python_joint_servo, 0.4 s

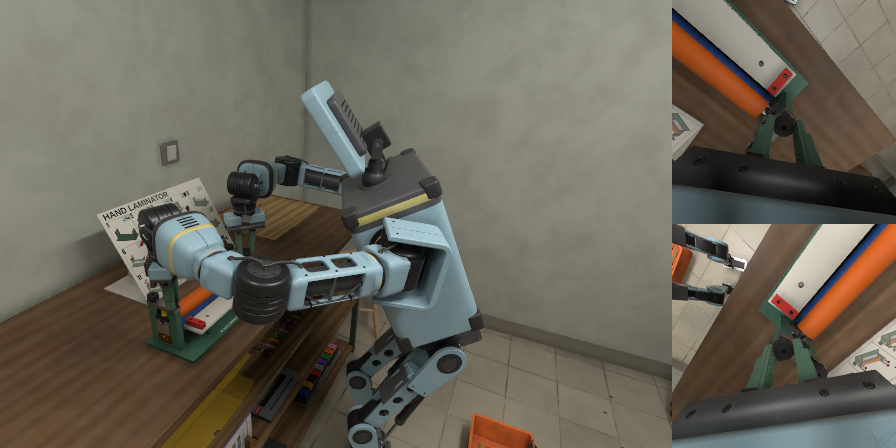R joints 122 17 -84 95 -84 97 -41, 476 -26 158, 0 0 -100, 87 49 0, 26. L joints 123 37 -88 78 94 -97 49, 591 251 158, 0 0 -100, -13 99 0, 26. Torso joints 416. Base. Camera 226 1009 719, -2 -91 -41, -100 0 5
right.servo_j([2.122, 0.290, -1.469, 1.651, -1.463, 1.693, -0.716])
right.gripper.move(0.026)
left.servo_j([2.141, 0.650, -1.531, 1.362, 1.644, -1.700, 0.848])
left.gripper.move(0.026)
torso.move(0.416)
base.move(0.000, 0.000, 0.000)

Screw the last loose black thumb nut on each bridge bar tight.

right.servo_j([2.158, 0.293, -1.510, 1.654, -1.439, 1.658, 0.164])
right.gripper.move(0.000)
left.servo_j([2.134, 0.649, -1.515, 1.359, 1.636, -1.711, 0.031])
left.gripper.move(0.000)
